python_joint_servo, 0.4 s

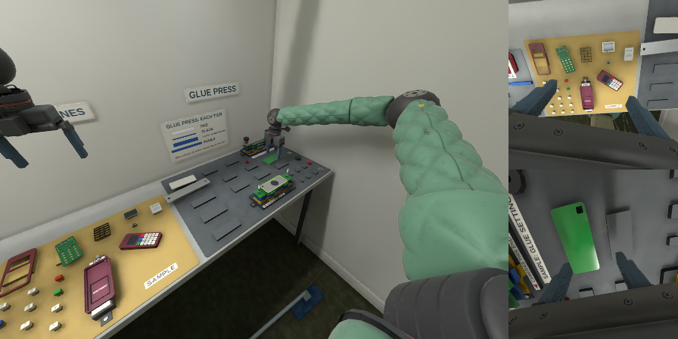R joints 105 52 -119 84 101 -74 99, 872 -450 59, 0 0 -100, -94 -33 0, 70. L joints 109 59 -89 113 106 -101 56, 677 299 322, 0 0 -100, 0 -100 0, 110. Torso joints 579. Base. Camera 144 -34 551, 75 -31 -59, -38 -92 0
right.servo_j([1.837, 0.907, -2.076, 1.474, 1.769, -1.293, 1.732])
right.gripper.move(0.070)
left.servo_j([1.904, 1.024, -1.561, 1.980, 1.843, -1.766, 0.984])
left.gripper.move(0.110)
torso.move(0.579)
base.move(0.000, 0.000, 0.000)

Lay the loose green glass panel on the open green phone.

right.servo_j([1.797, 0.871, -2.056, 1.368, 1.777, -1.289, 1.669])
left.servo_j([1.905, 1.025, -1.561, 1.982, 1.844, -1.766, 0.984])
